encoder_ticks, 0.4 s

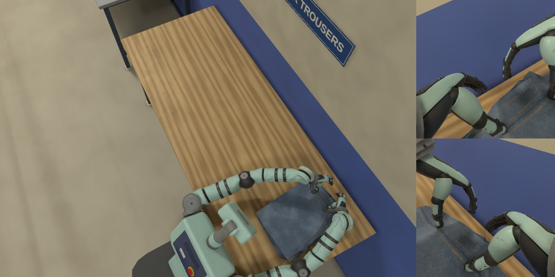R joints 123 44 -49 42 110 -79 34, 829 -110 100, 1 39 -92, 95 29 14, 70, tips 13 -2 105, 17 81 105, 4 81 105. L joints 132 26 -59 33 92 -71 61, 835 -31 99, 11 -38 -92, -99 3 -14, 70, tips 13 2 104, 18 -81 105, 4 -81 105. Torso joints 8. Base. Camera 94 -206 1710, 19 40 -90, 88 -48 -3
3447,2553,1486,2522,3300,1153,2434,70,13,-2,105,17,81,105,4,81,105,3545,2345,1373,2428,3090,1237,2746,70,13,2,104,18,-81,105,4,-81,105,8,0,0,2048

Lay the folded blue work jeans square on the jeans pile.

3466,2535,1497,2472,3291,1172,2391,71,13,-3,105,17,81,105,4,81,105,3548,2345,1371,2424,3070,1267,2731,70,13,3,104,18,-80,106,4,-81,105,8,0,0,2048
